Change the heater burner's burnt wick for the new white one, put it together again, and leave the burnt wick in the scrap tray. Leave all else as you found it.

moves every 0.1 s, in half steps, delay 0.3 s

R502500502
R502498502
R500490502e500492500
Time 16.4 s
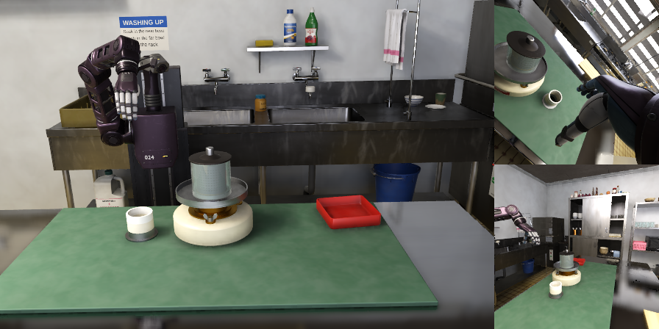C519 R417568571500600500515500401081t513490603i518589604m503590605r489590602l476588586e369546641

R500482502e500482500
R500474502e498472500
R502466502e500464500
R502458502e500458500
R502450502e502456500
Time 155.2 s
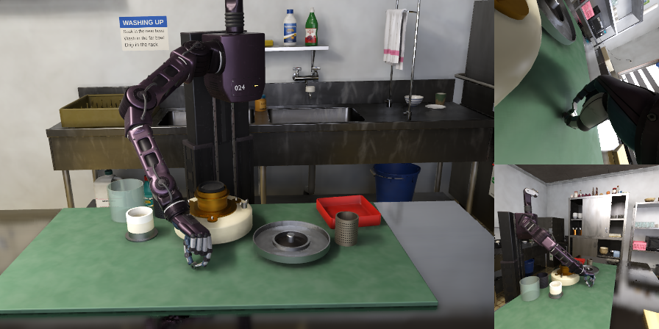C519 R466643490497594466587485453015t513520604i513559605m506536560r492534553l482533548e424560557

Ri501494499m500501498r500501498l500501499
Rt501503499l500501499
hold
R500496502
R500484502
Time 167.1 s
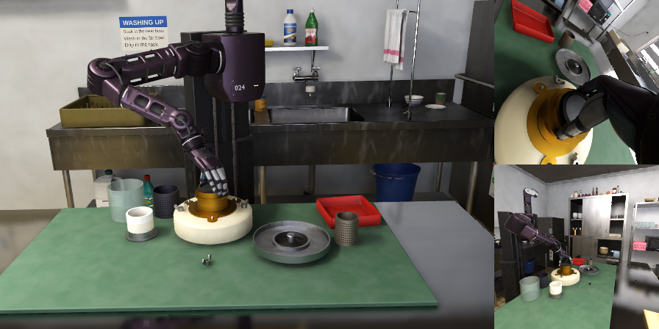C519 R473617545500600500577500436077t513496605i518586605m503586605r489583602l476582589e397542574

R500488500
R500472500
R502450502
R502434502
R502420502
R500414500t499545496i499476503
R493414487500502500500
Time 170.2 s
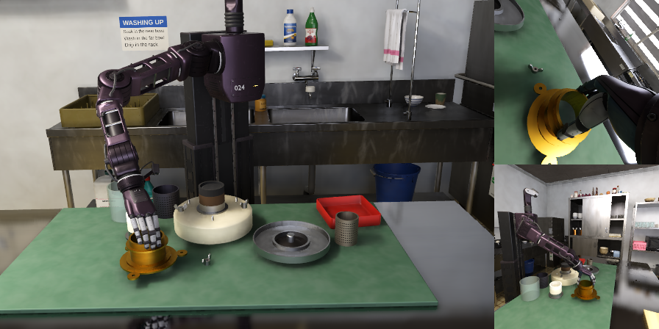C519 R438626492500600500554500416077t513496605i518585606m503586605r489583602l476582589e407549566

R502524502
R503526504
R503520504t500534500i499483503m501488500r501494501
R503510504t500511501i499494501m500496500r500498500
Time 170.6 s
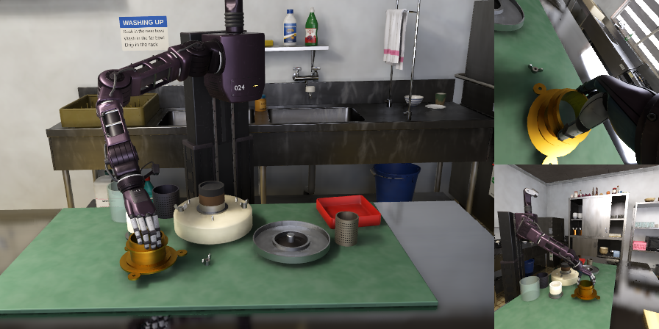C519 R438627492500600500554500416077t512496605i518585606m503586605r490584602l476582589e407550566

Rt500499500i500501500m500501500r500501500l500501500
Rt500497500i500503499m500503500r500503500l500503499
Rt500496499i500505498m500505499r500503500l500504498
Rt499487494i500513493m500512494r500513495l500513492
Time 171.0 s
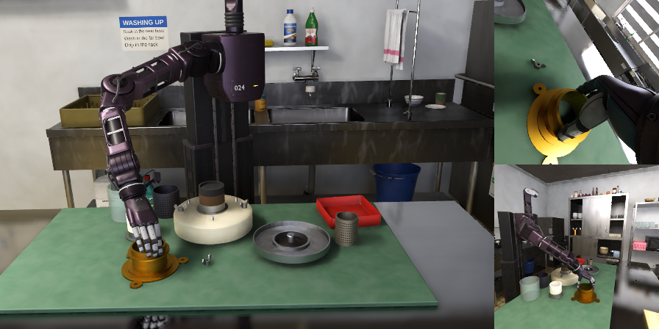C519 R439632492500600500554500416078t512496605i518586605m503586605r490584602l476582589e409553565

R502498502t501488494i500513493m500509495
Rt501492496i500510495
hold
hold
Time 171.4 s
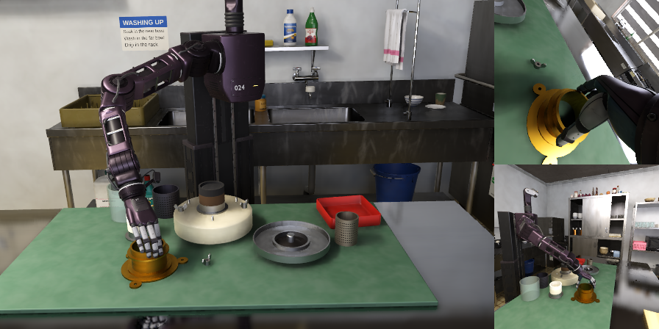C519 R438632492500600500554500416081t511486602i518592603m503595602r490592600l476590585e409553565

hold
Ri500503498
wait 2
R503476506
R506454509t500505502i500495502m500496503r500496503l500493505
R515436526502496500500t500505503i500492503
R529432543502494500500m500495503r500495503
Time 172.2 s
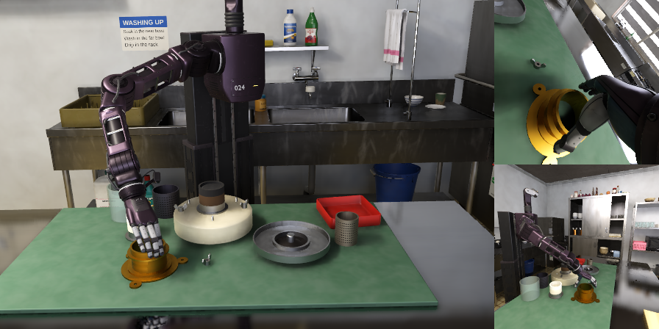C519 R438632492500600500554500416081t512482599i518596601m503598600r489598597l476594581e409553565

R541442565500490500500m500494503r500494503
R552458580500486500500t500505502m500495502r500495502
R558468589500486500500t500509503i500499500m500498500
R560472588500486500500t500503501i500503499m501500500
